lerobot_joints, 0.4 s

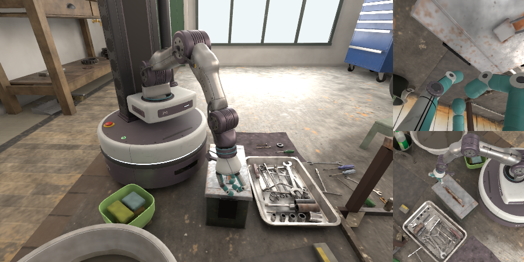R joints 7 60 88 18 -64, 536 -58 197, 25 -3 -97, 53 84 11, 8, tips 0 0 123, 14 8 91, -14 8 91. Torso joints 19. Camera 796 -430 656, -65 58 -48, 67 74 -1
{"j1.pos": 6.9, "j2.pos": 60.0, "j3.pos": 87.5, "j4.pos": 17.6, "j5.pos": -64.2, "grip.pos": 6, "thumb_x.pos": 0.0, "thumb_y.pos": 0.1, "thumb_z.pos": 123.5, "index_x.pos": 13.6, "index_y.pos": 7.9, "index_z.pos": 91.4, "middle_x.pos": -13.6, "middle_y.pos": 7.9, "middle_z.pos": 91.0, "t1.pos": 19.1}

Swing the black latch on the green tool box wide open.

{"j1.pos": 6.5, "j2.pos": 62.9, "j3.pos": 88.1, "j4.pos": 14.2, "j5.pos": -64.3, "grip.pos": 7, "thumb_x.pos": 0.0, "thumb_y.pos": 0.0, "thumb_z.pos": 123.5, "index_x.pos": 13.5, "index_y.pos": 8.2, "index_z.pos": 91.4, "middle_x.pos": -13.5, "middle_y.pos": 8.2, "middle_z.pos": 91.0, "t1.pos": 19.1}
